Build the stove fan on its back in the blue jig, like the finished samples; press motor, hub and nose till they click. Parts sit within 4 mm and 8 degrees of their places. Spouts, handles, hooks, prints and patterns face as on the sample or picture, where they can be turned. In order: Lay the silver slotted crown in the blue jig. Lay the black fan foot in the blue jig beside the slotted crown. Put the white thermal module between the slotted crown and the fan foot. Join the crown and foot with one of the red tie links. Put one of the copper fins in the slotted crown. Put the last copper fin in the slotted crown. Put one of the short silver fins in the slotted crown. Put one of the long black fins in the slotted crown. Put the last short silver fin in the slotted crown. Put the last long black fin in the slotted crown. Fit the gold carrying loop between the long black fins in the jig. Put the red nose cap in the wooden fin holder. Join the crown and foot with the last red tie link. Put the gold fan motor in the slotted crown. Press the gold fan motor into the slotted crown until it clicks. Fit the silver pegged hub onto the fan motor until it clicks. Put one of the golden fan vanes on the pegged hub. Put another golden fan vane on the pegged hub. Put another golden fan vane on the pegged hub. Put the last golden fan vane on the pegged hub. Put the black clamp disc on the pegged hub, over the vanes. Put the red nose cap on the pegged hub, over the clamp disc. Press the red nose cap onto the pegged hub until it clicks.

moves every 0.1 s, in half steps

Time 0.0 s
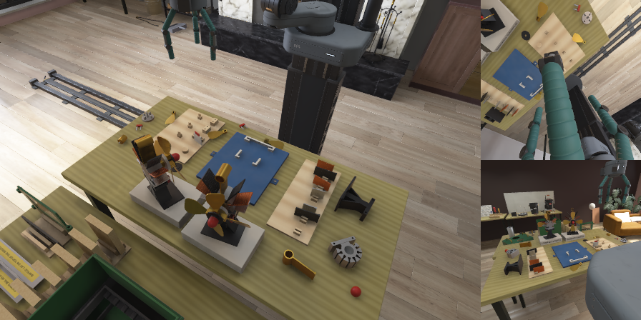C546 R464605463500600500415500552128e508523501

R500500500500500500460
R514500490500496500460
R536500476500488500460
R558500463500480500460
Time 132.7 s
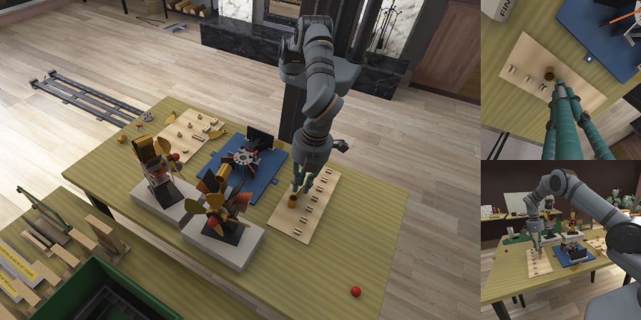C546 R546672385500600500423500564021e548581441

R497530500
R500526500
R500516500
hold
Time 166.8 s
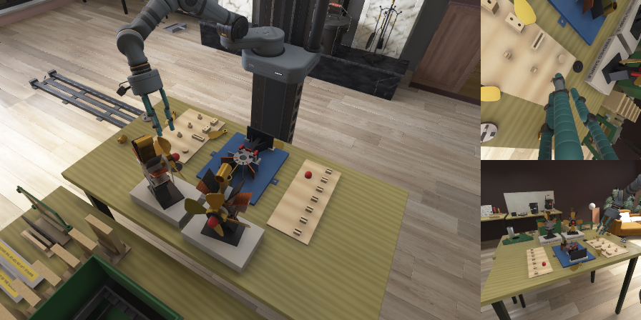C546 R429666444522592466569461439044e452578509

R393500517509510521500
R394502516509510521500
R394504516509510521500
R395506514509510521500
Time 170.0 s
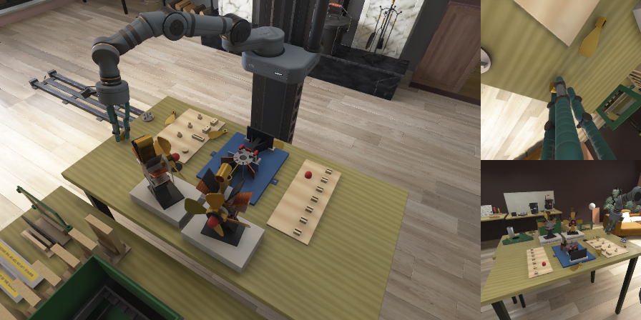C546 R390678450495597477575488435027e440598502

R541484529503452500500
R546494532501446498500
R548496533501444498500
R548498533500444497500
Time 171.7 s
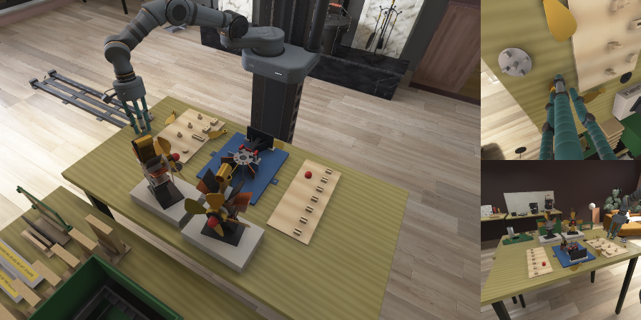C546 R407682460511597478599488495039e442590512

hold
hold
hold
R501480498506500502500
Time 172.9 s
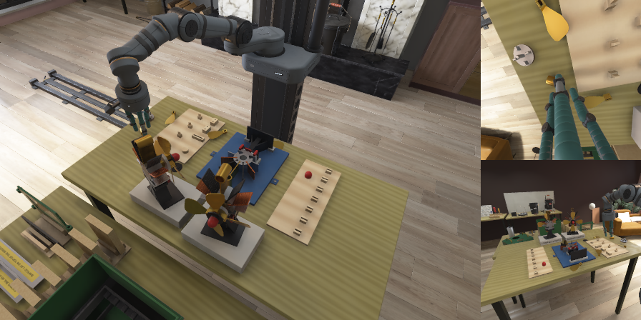C546 R409677456491598517599510495039e453595488

hold
R499500502
hold
R500504500
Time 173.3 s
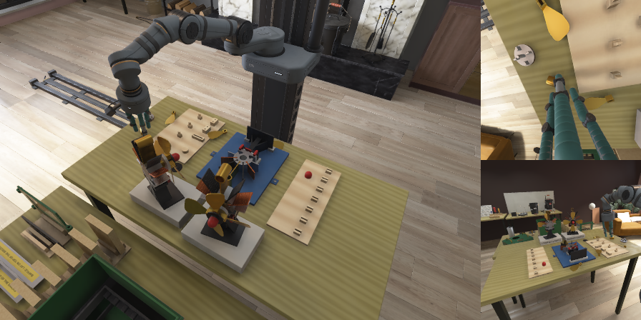C546 R409678457491598518599510495039e453595487

R498520506503500500500
R496534509
R497526505
hold
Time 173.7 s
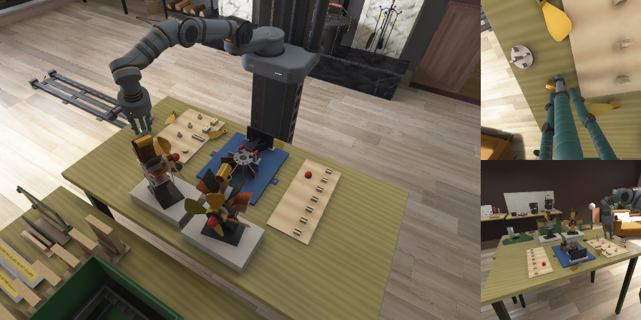C546 R408683458491598519599510495039e453598487

hold
R500502500
R500502500500500500477
hold
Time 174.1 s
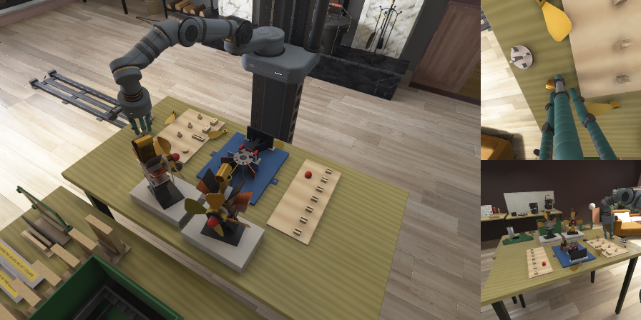C546 R408683458491598519599510495036e452597487

R499504502
R499502502
R500500500
hold
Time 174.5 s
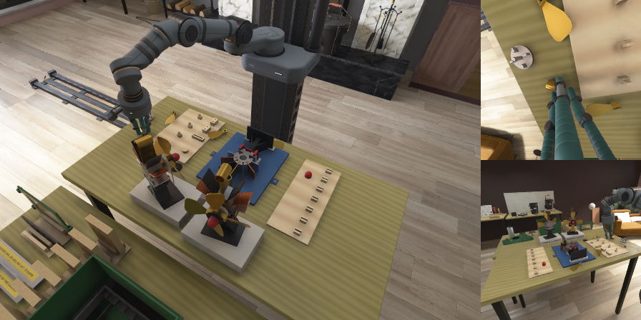C546 R408683458491598519599510495027e452597487

hold
R508476496498498496500
R521454491495494489500
R547452482493490478500
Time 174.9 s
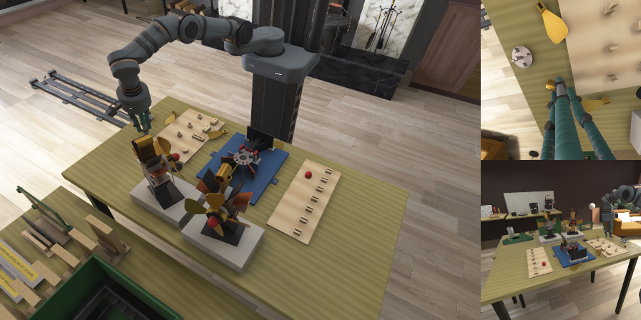C546 R412677456496599516600505498027e453595488

R570466473490486469500
R580478466486482464500
R582480467483482461500
R583482468482482460500
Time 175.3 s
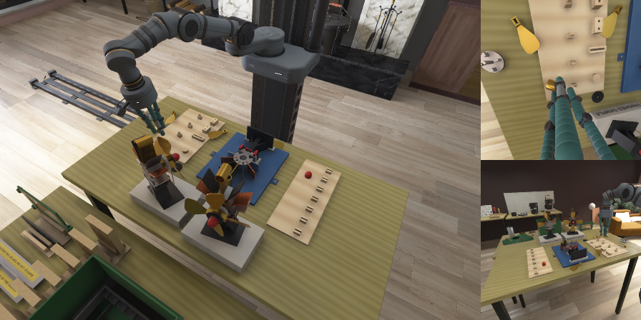C546 R429671449521598506597479512027e453593488

R582484467480482462500
R582484467479484463500
R583484465479484463500
R582484467478484465500
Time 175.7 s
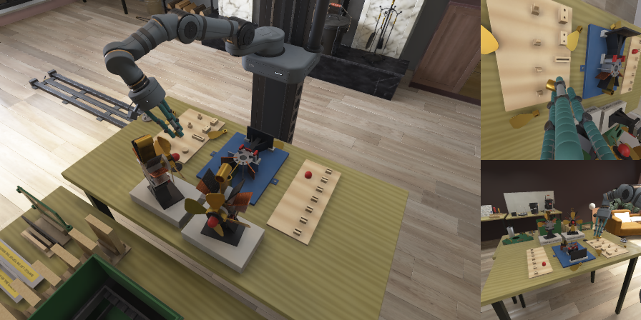C546 R447668441546589496585457529027e452595487

R582484467476484464500
R581482469474486464500e492514504
R579482467472486466500
R579480467472488466500
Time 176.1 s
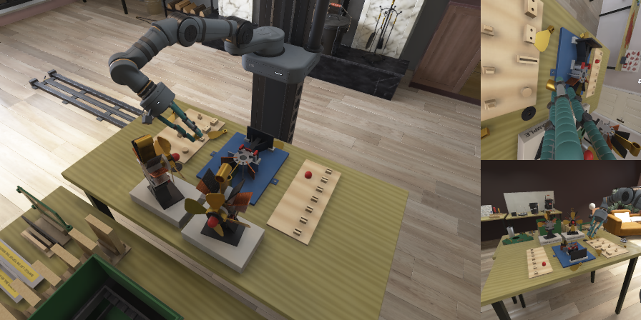C546 R464664434568572486568445548027e452597487

R580480466472490466500
R580482466471490468500
R579482467470490469500
R578484469469492468500
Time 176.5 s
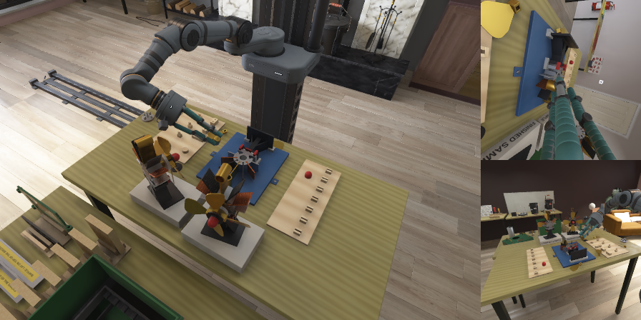C546 R482659426584550479550444566027e454600485

R578486469469494468500
R575496470470494469500
R569506471472496473500e515550481
R549524478479498481500
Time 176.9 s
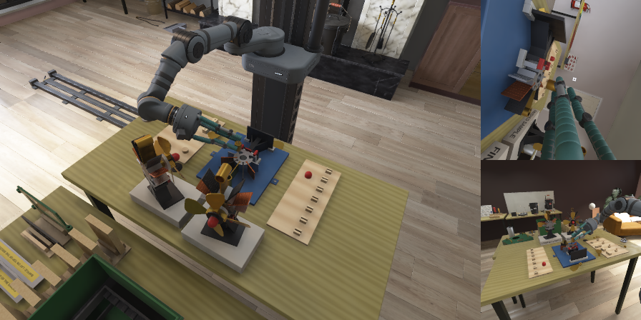C546 R498659420593525474535450579027e457608481

R524536490488500489500
R510526497
hold
hold
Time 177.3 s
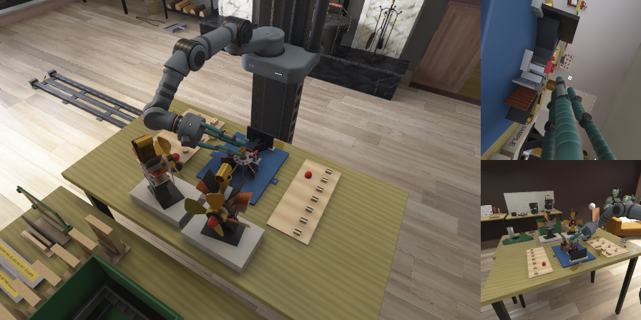C546 R500664419594521473534452581027e457615480

hold
R504510498495500497500
R505518496492500494500
R504518498493500495500
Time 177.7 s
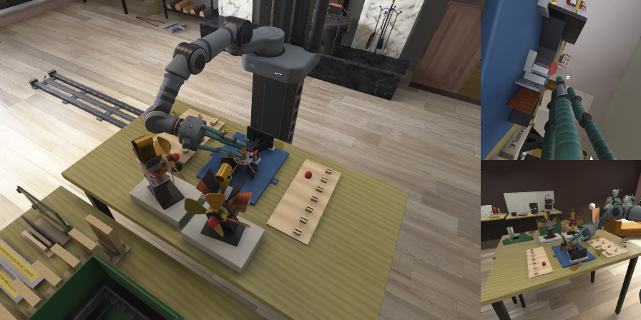C546 R501666419594518473533454583027e457618479

R500514500
R500506500
hold
hold
